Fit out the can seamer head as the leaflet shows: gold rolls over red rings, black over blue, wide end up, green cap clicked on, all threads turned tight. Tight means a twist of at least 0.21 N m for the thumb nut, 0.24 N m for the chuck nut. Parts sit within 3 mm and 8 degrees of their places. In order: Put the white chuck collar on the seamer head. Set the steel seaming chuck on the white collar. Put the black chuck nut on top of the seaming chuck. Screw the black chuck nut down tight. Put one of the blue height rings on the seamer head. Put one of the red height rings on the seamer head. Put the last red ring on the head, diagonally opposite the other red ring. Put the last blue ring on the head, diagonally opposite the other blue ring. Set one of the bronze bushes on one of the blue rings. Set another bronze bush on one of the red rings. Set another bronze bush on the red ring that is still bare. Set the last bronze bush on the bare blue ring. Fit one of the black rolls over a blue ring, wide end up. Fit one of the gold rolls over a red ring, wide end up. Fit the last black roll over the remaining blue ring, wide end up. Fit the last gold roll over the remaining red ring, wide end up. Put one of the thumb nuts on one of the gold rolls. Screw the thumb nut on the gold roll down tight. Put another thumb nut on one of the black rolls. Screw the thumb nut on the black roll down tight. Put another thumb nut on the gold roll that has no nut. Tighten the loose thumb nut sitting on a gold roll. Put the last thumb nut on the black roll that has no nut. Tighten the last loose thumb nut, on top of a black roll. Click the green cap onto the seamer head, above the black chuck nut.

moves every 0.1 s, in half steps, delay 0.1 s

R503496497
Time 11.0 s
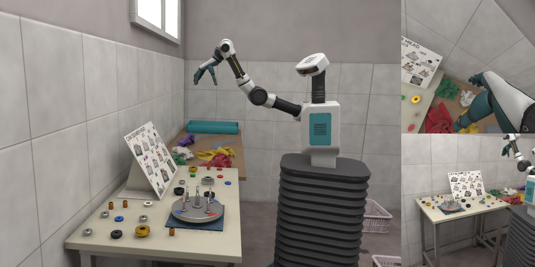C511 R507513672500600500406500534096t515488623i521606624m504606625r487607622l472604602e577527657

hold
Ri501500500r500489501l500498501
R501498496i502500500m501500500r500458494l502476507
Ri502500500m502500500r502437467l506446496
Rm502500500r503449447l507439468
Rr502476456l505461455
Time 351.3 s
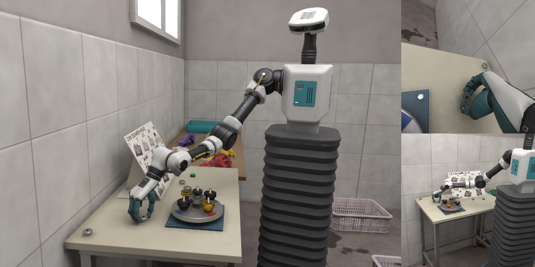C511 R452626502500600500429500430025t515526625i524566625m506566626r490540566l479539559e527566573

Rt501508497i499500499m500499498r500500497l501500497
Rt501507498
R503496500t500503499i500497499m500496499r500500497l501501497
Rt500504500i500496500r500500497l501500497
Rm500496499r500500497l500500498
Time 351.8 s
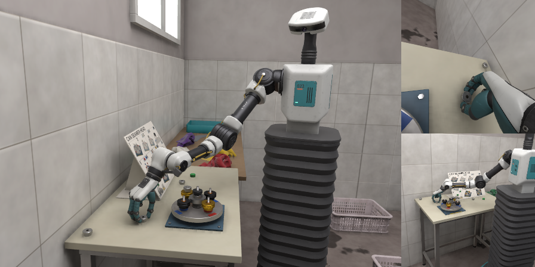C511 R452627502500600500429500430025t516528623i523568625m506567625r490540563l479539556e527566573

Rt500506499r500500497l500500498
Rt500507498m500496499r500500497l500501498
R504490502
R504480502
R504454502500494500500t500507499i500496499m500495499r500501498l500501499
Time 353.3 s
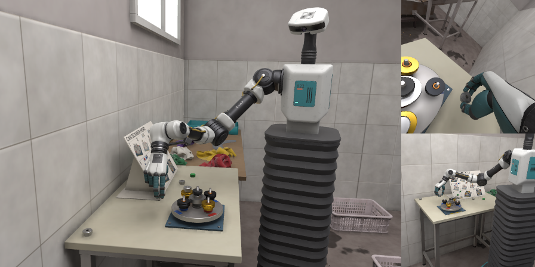C511 R468603503499600500502500400023t515528624i524567625m506566625r490543556l478542551e518564586

R554478502499426498500
R555476501500426500500
R554478502502428499500
R551482502502434499500
R542490501500446497500
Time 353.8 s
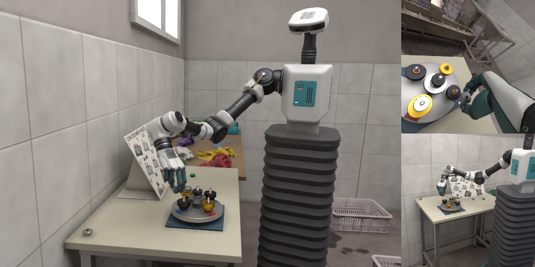C511 R482598503499600500566500425023t515528624i524567625m506566625r490543556l478542551e518559576

R530498502499462498500
R517502502500480500500
hold
hold
hold
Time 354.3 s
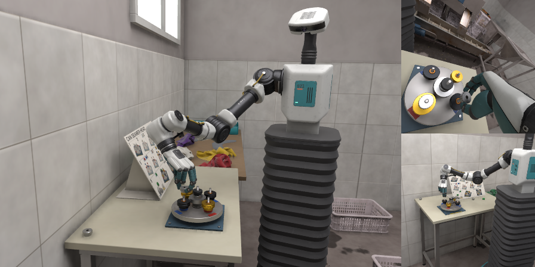C511 R487598503500600500582500442023t515528624i524567625m506566625r490543556l478542551e519558572

hold
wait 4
R501504502
R501510502
R503512500
R503512500
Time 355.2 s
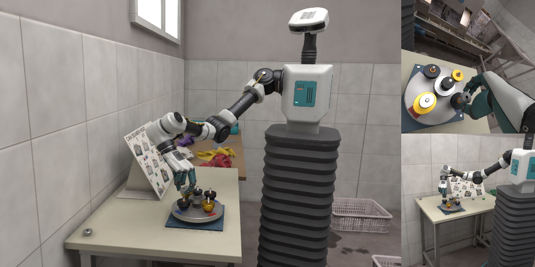C511 R487600503500600500582500442023t515528624i524567625m506566625r490543556l478542551e520558571

R503512500
R504512502
R504512502i499494498
R504514502
R503510500
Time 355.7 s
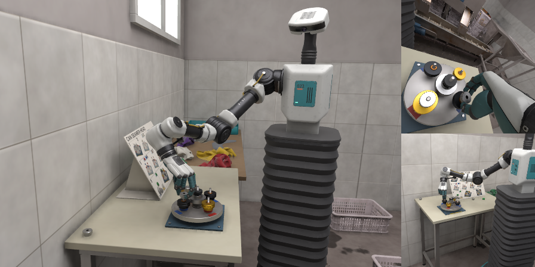C511 R487605503500600500582500442023t515528624i523566625m506566625r490543556l478542551e520558571

R503504500
R503500500
hold
hold
R501500502500538500500
R501500502500576500500
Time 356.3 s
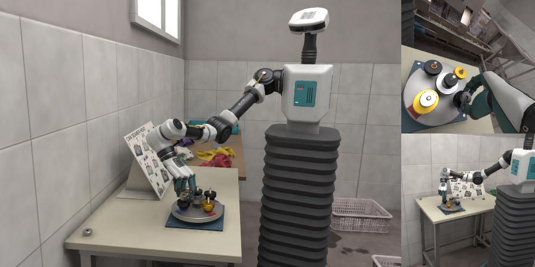C511 R487605503500600500582500442023t515527624i523566625m506565625r490543556l478542551e521558570

R504500505500598500500
R504500505500604500500
R504500505500606500500
R504500502500608500500
R504500502498610501500
